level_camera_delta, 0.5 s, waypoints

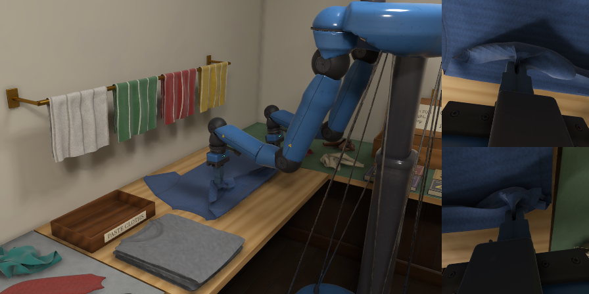R 292 717 1902, 17 98 -12, 54 0 84, 3. L 5 683 1539, 4 100 -2, 54 0 84, 4. Base. Camera 769, 1 33 94, 100 -2 0

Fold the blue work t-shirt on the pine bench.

R487517506497500495497 L477543515497500496498 B500500500
